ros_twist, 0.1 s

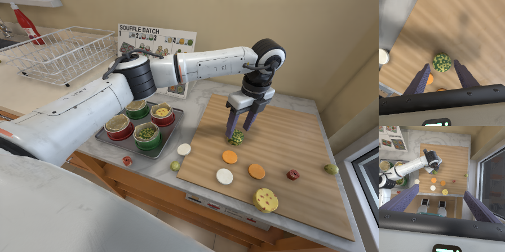R 348 -51 536, 34 0 -94, 0 -100 0, 128. L 521 18 66, 0 0 -100, 78 -63 0, 68. Head 25 48. Camera 141 33 464, 61 28 -74, 42 -91 0

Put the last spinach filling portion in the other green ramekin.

right_twist: {linear: {x: 0.000, y: 0.000, z: 0.000}, angular: {x: 0.00, y: 0.00, z: 0.00}}
right_gripper: {position: 0.128}
left_twist: {linear: {x: -0.002, y: 0.001, z: -0.053}, angular: {x: 0.00, y: 0.00, z: 0.00}}
left_gripper: {position: 0.066}
head: {pan: 0.00, tilt: 0.00}
